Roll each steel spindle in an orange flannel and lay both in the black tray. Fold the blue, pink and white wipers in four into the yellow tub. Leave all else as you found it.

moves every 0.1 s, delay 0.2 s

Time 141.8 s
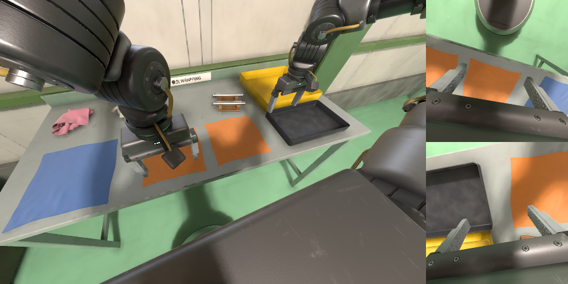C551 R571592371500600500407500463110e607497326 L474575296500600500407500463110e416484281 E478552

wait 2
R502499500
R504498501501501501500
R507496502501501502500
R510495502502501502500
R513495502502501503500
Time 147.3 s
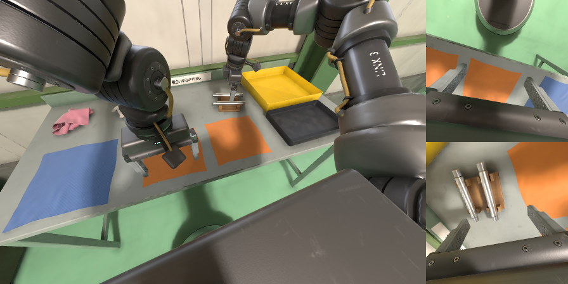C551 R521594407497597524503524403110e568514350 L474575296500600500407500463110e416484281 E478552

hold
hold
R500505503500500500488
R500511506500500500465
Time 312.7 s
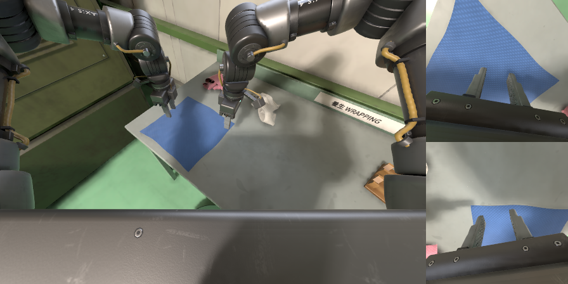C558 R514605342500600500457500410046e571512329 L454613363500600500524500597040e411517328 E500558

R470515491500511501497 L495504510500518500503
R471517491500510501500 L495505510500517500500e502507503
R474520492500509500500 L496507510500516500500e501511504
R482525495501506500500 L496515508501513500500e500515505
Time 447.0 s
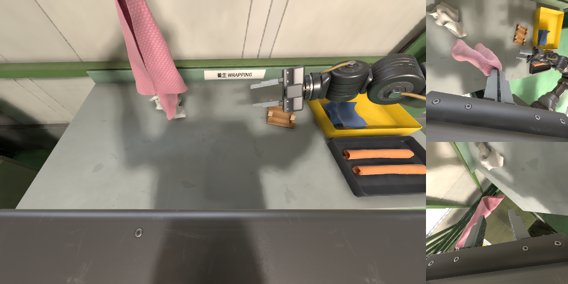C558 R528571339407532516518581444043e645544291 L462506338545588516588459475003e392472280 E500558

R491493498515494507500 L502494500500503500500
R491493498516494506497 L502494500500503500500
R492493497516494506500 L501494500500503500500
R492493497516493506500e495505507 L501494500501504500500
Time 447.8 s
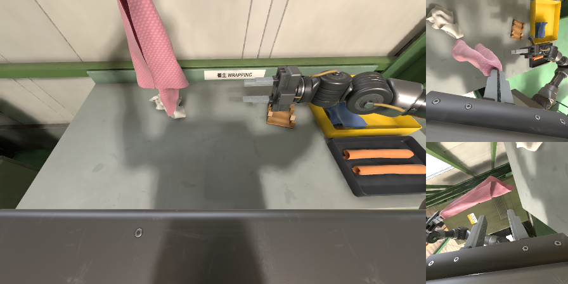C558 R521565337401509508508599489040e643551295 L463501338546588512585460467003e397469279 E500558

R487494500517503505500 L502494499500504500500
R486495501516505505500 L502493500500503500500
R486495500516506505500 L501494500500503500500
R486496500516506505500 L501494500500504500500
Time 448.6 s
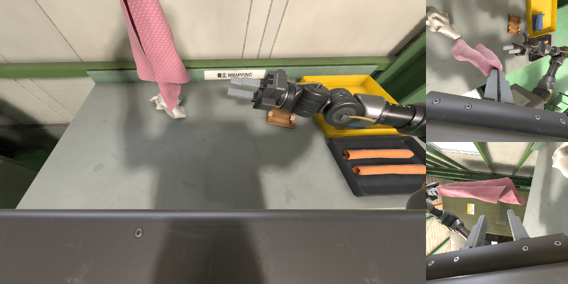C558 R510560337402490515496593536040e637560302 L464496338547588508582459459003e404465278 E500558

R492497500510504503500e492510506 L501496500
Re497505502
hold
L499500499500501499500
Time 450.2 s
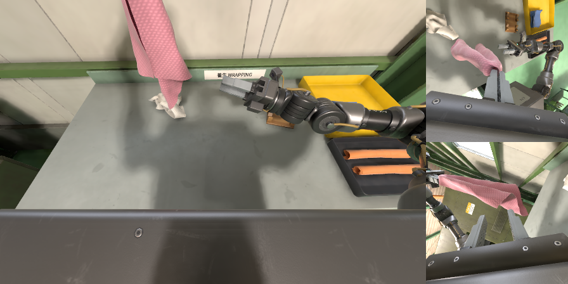C558 R505558337404479520494582557040e632565306 L465494338548587505579459455003e407464277 E500558

R487495500517506505500 L501494500500504500500
R487495499517506505500 L501494500501504500500
R487495499516506505500 L502494499501503500500
R487495498516506505500 L502494499500503500500
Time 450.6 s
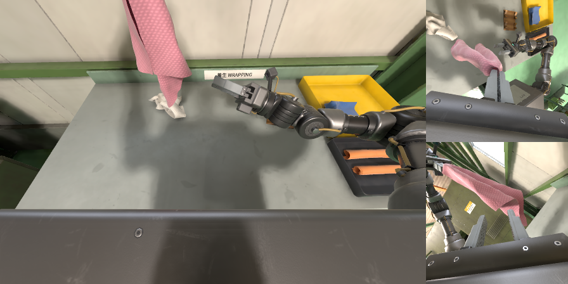C558 R499556337408469521495566575040e625573310 L466491338548587503577459452003e411462276 E500558

R487495498517506505500 L501493500500503500500
R487495499517505505500e480512509 L501494500500503500500
R487495499516505505500 L502494500500504500500
R487495499516506504500 L501494500500504500500
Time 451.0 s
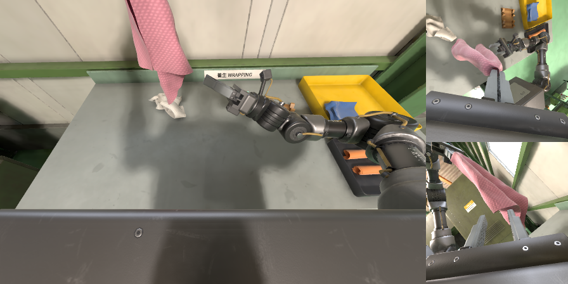C558 R494554337412457520498546589040e617581313 L466489338548588501575459448003e415461275 E500558

R487496498516506504500 L501494500500503500500
R487495497516506505500 L501494500500503500500
R487496498515505505500 L502495499500503500500
R488496498514505504500 L501495500500503500500
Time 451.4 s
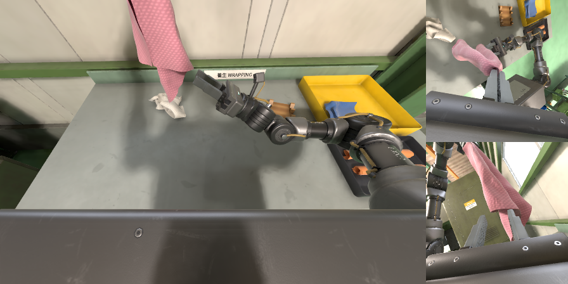C558 R488552336416447515503523597040e609585316 L467486338548588499573459444002e419460274 E500558

R491496499512504503500 L501496500
R494497499509503503500 L501497500500502500500
R496499499 L501498500
hold
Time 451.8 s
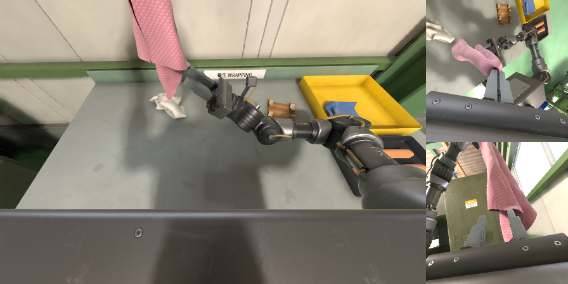C558 R484551335421440510509504599040e601589318 L467484338548588497571459442002e421460275 E500558

hold
hold
hold
hold
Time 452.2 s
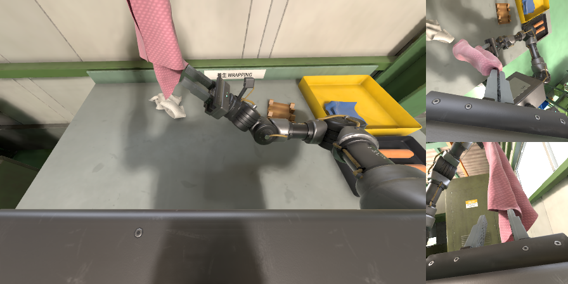C558 R482550335422438508511500599040e599590319 L467484338548588497570460441002e422460275 E500558

hold
hold
hold
hold
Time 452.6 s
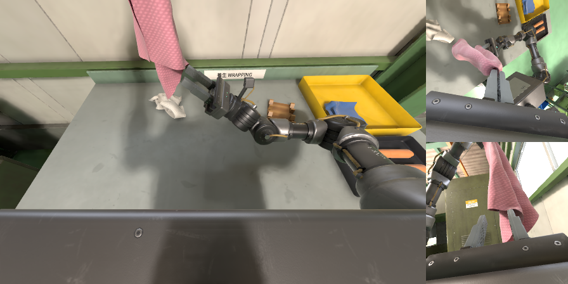C558 R482550335422438508511500599040e599590319 L467484338548588497570460441002e422460275 E500558

hold
hold
hold
hold
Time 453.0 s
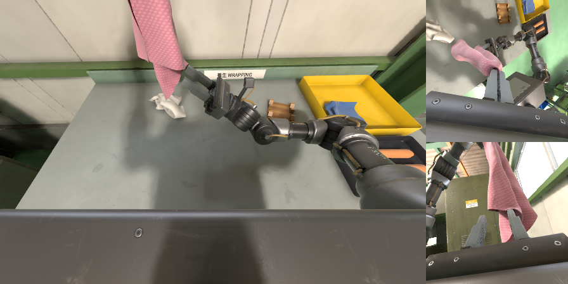C558 R482550335422438508511500599040e599590319 L467484338548588497570460441002e422460275 E500558

hold
hold
hold
hold
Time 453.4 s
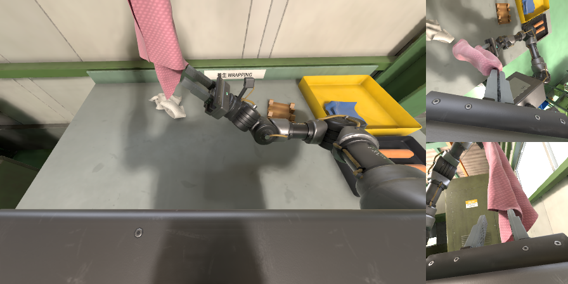C558 R482550335422438508511500599040e599590319 L467484338548588497570460441002e422460275 E500558

R497499498501500501496
R493499496501500502490
R489499495501501504500
R487498494500501505497
R486496493500500505500e480507503
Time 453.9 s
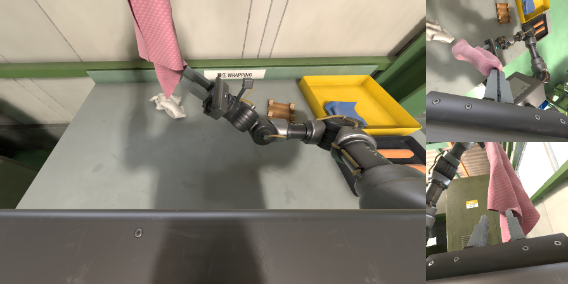C558 R481550335422437508511499599030e597591319 L467484338548588497570460441002e422460275 E500558

R486494493500500504500
R488493493501500503500
R490493494500500503500
R493494496500500503500
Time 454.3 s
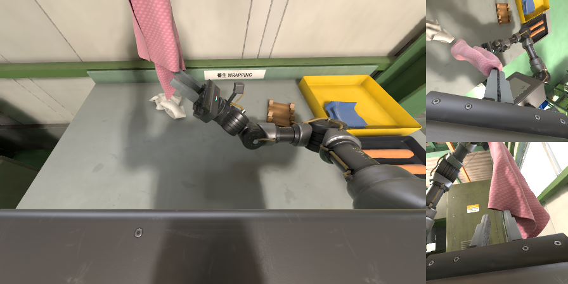C558 R476549332427432508511500599027e589594320 L467484338548588497570460441002e422460275 E500558

R494496497
R497498498
hold
hold
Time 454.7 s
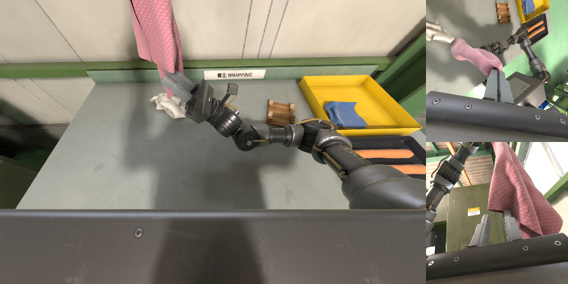C558 R472546330429430508511500599027e584596320 L467484338548588497570460441002e422460275 E500558

hold
hold
hold
hold
hold
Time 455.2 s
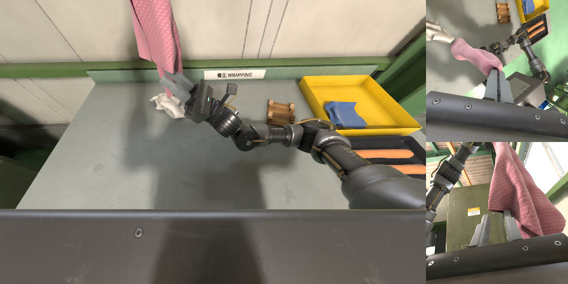C558 R472546330429430508511500599027e584596320 L467484338548588497570460441002e422460275 E500558

hold
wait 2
R500502500
R499504500
R498505500500500501500
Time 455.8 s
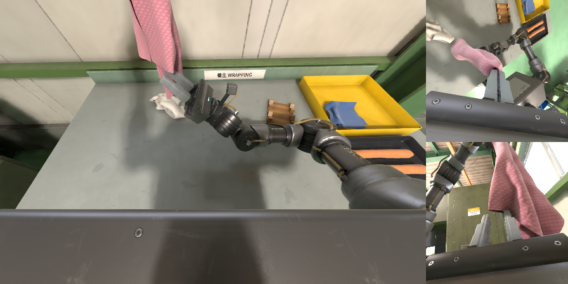C558 R472546330429430508511500599027e584596320 L467484338548588497570460441002e422460275 E500558

R497505500
R496504500
R496502500
R497501500
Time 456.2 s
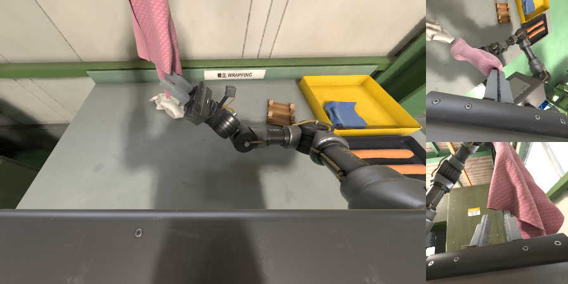C558 R471548330430429508511500599027e583597320 L467484338548588497570460441002e422460275 E500558

hold
hold
hold
hold
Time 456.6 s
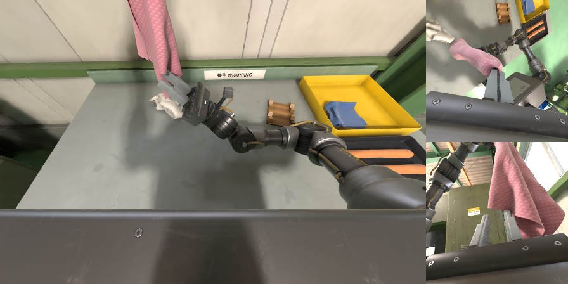C558 R470549330430429508511500599027e581598320 L467484338548588497570460441002e422460275 E500558

hold
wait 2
R501502500
R501505499
R500506499500499500500
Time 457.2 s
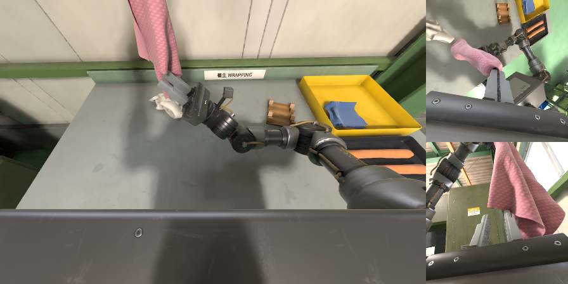C558 R470549330430429508511500599027e581598320 L467484338548588497570460441002e422460275 E500558

R500506500
R500505500
R500505500
R500503499
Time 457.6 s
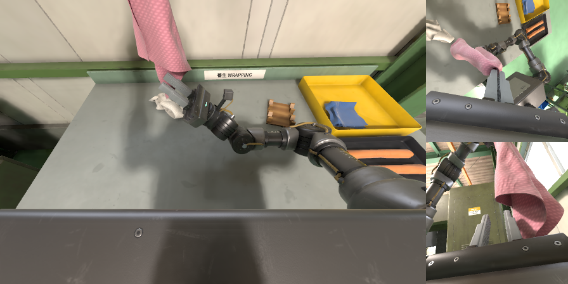C558 R470551330430429507510500599027e582599319 L467484338548588497570460441002e422460275 E500558

hold
hold
R500500500
hold
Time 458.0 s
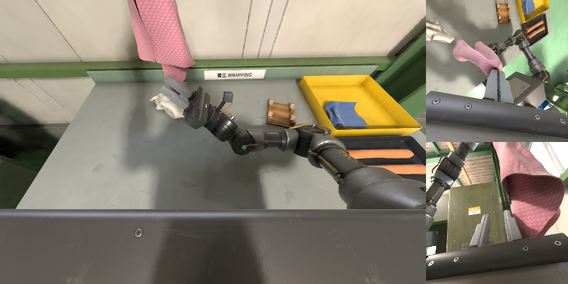C558 R470552330430429507510500599027e582600318 L467484338548588497570460441002e422460275 E500558

hold
hold
hold
hold
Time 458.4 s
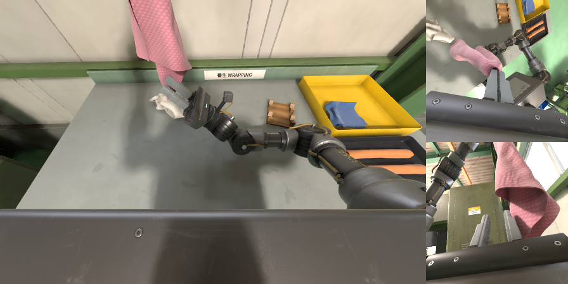C558 R470552330430429507510500599027e582600318 L467484338548588497570460441002e422460275 E500558

hold
hold
hold
hold
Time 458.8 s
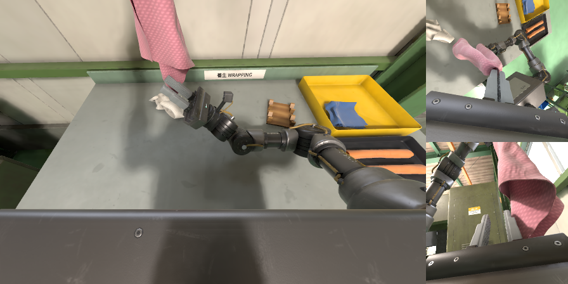C558 R470552330430429507510500599027e582600318 L467484338548588497570460441002e422460275 E500558

hold
hold
hold
hold
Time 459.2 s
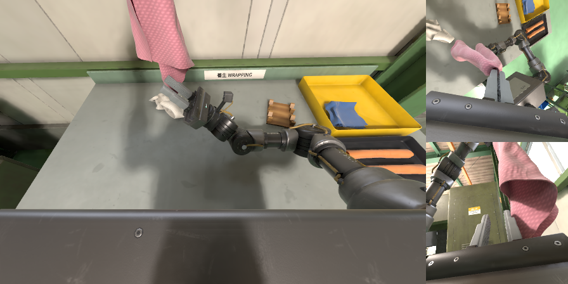C558 R470552330430429507510500599027e582600318 L467484338548588497570460441002e422460275 E500558

hold
hold
hold
hold
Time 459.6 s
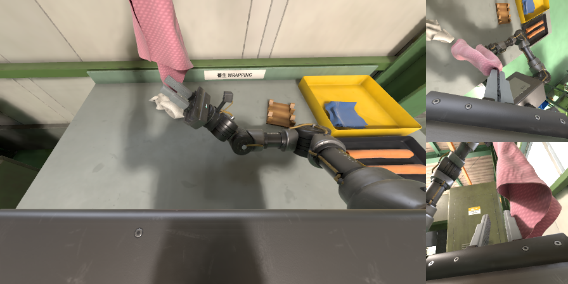C558 R470552330430429507510500599027e582600318 L467484338548588497570460441002e422460275 E500558

hold
hold
hold
hold
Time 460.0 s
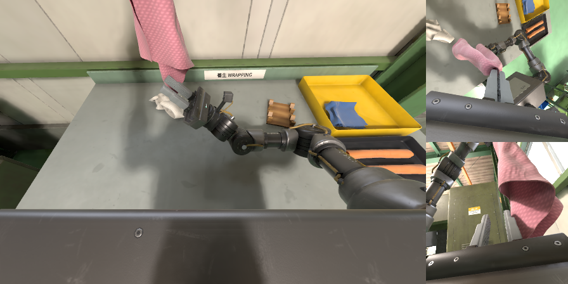C558 R470552330430429507510500599027e582600318 L467484338548588497570460441002e422460275 E500558

hold
hold
hold
hold
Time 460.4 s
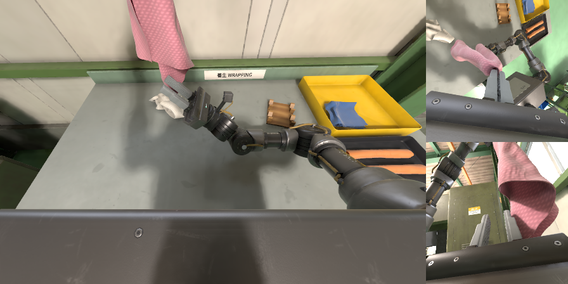C558 R470552330430429507510500599027e582600318 L467484338548588497570460441002e422460275 E500558

hold
hold
hold
hold
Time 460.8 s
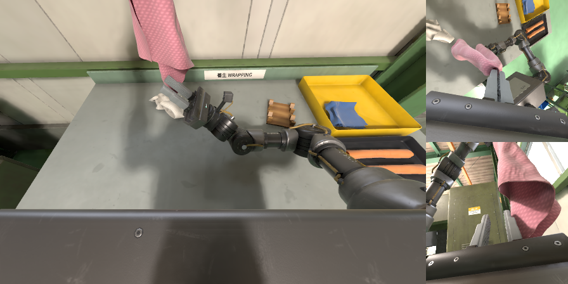C558 R470552330430429507510500599027e582600318 L467484338548588497570460441002e422460275 E500558

hold
R502499501500501499500
R504499503500503499505
R507499504500504500500
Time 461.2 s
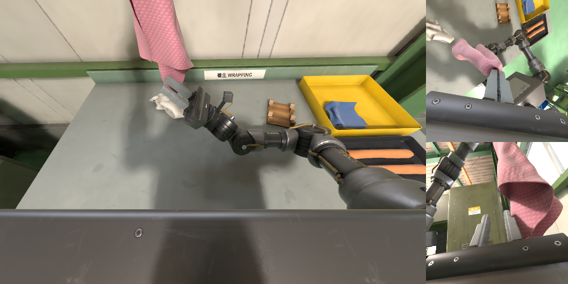C558 R470552330430429507511500599027e582600318 L467484338548588497570460441002e422460275 E500558

R508498505500505500509
R508497505500505500500
R507495505500504500500
R504493503
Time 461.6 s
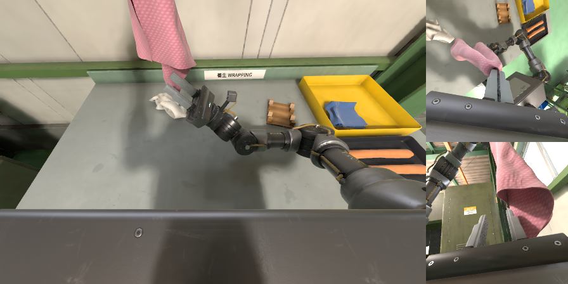C558 R473552332430430512517500599036e584600318 L467484338548588497570460441002e422460275 E500558

R501491502500501500500
R500490500
R500490500
R500490500
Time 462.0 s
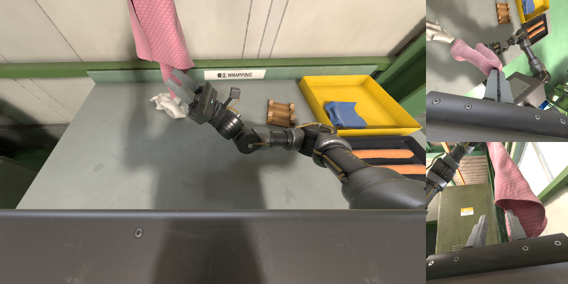C558 R474549333430430514520500598036e585599318 L467484338548588497570460441002e422460275 E500558

R500490500e499491506
R500490500e499492505
R499491500e499494504
R500493500
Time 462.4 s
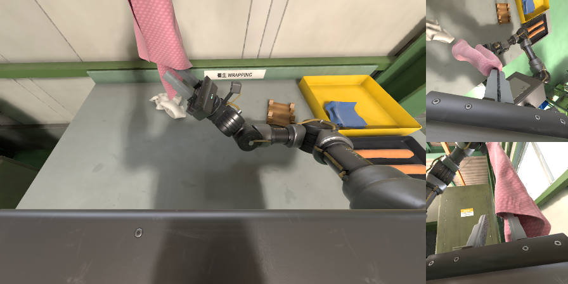C558 R474544333430430514520500598036e585596320 L467484338548588497570460441002e422460275 E500558

R500496500
R500498500
hold
hold
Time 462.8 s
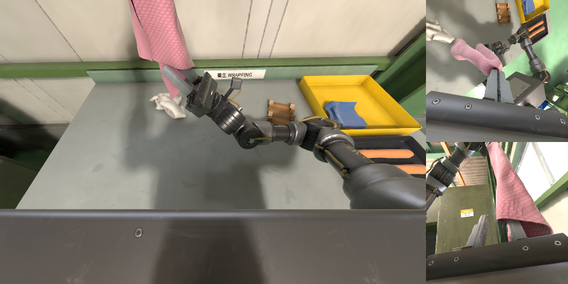C558 R474542333430430514520500598036e585594321 L467484338548588497570460441002e422460275 E500558

hold
hold
hold
hold
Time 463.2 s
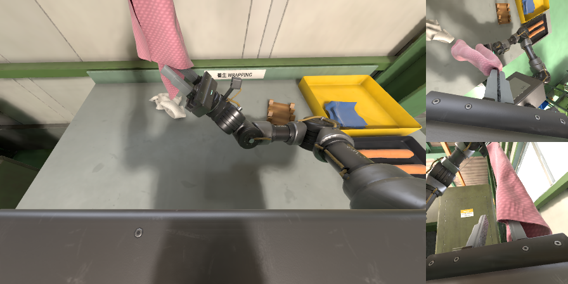C558 R474542333430430514520500598036e585594321 L467484338548588497570460441002e422460275 E500558

hold
hold
hold
hold
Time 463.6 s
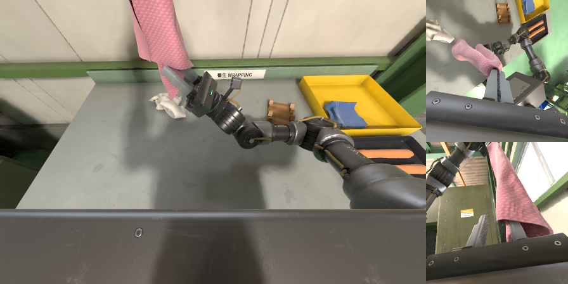C558 R474542333430430514520500598036e585594321 L467484338548588497570460441002e422460275 E500558

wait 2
R499499499
R497499499
R495498498
R494498498
R494498498
R494498498500500501500
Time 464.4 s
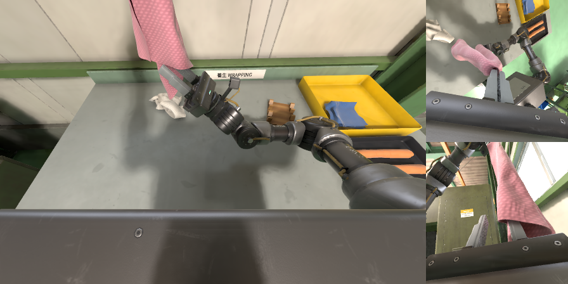C558 R473541333430430514520500598036e584594321 L467484338548588497570460441002e422460275 E500558

R494498498
R494498498
R494498498
R495499499
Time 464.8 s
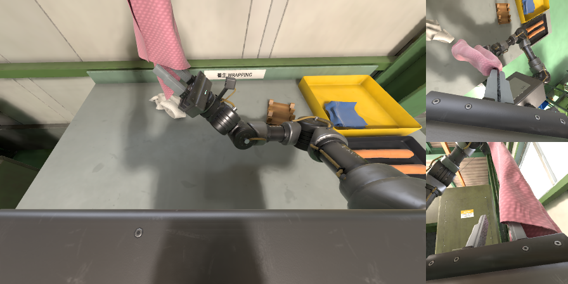C558 R470541332431429514519500598036e581595322 L467484338548588497570460441002e422460275 E500558

R496499500
R497499500
hold
R499500499
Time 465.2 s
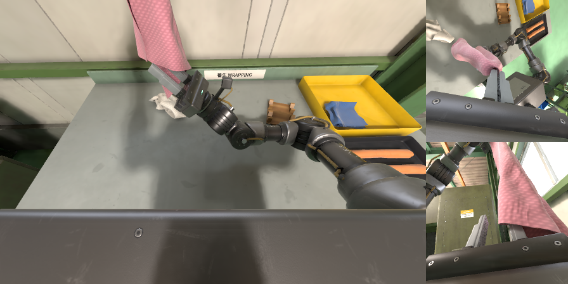C558 R468540332431429514520500598036e579595322 L467484338548588497570460441002e422460275 E500558

hold
hold
hold
hold
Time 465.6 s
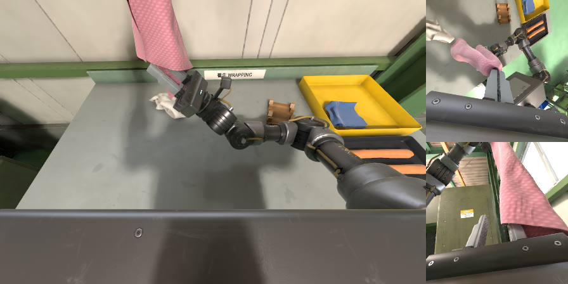C558 R468540331431429514520500598036e578595322 L467484338548588497570460441002e422460275 E500558

hold
R497500500500500500497
R493500501500500500494
R491501501
R491501501500500499500
hold
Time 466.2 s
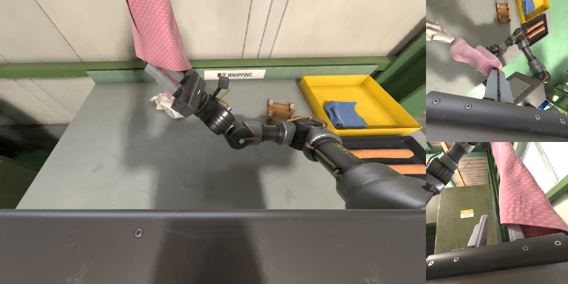C558 R466540332431429514519500598030e577595322 L467484338548588497570460441002e422460275 E500558

hold
R500500500
hold
hold
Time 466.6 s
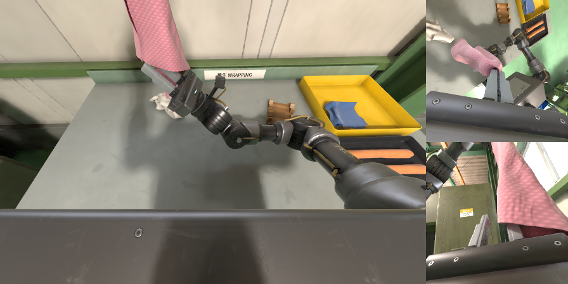C558 R464540332430430514519500598030e575595323 L467484338548588497570460441002e422460275 E500558

hold
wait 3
R500500500500500500492
hold
R501500501500500500486
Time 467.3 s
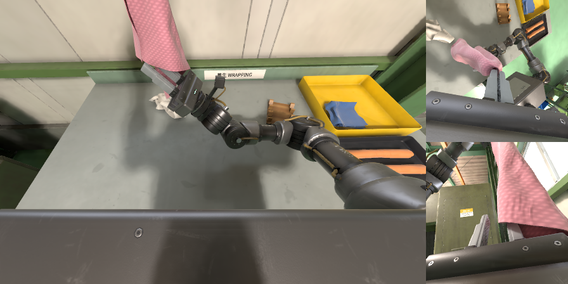C558 R464540332430430514519500598030e575595323 L467484338548588497570460441002e422460275 E500558

R501499502
R501499502500500500494
R500500501
R500500501500500500495
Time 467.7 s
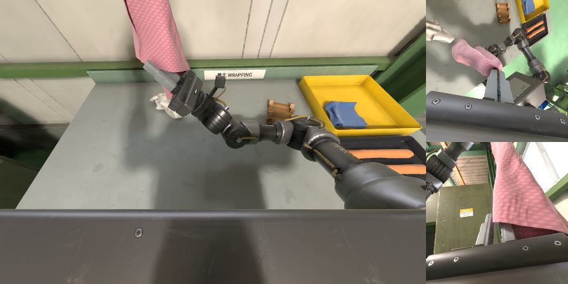C558 R464540332430430514519500598014e575595323 L467484338548588497570460441002e422460275 E500558

R500500501
R500500501
hold
hold
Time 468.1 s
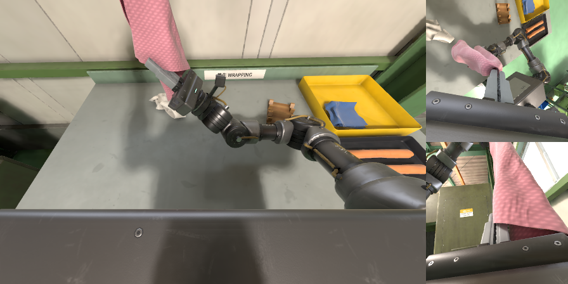C558 R464540333430430514519500598002e575595323 L467484338548588497570460441002e422460275 E500558

hold
hold
hold
hold
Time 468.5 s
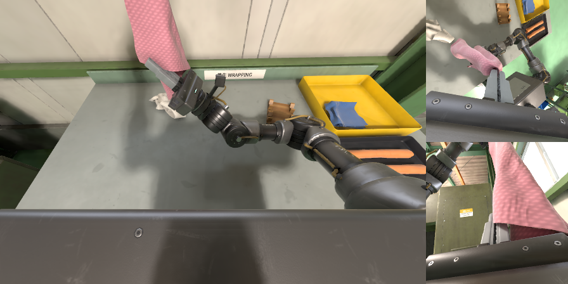C558 R464540333430430514519500598002e575595323 L467484338548588497570460441002e422460275 E500558

hold
hold
hold
hold
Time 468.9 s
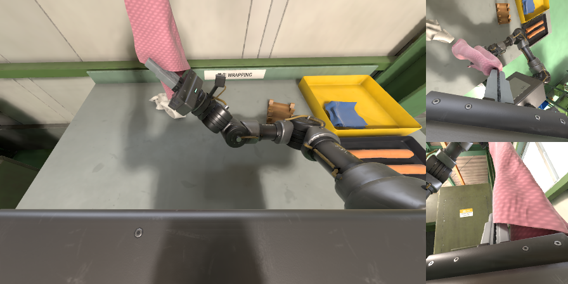C558 R464540333430430514519500598002e575595323 L467484338548588497570460441002e422460275 E500558

hold
hold
hold
hold
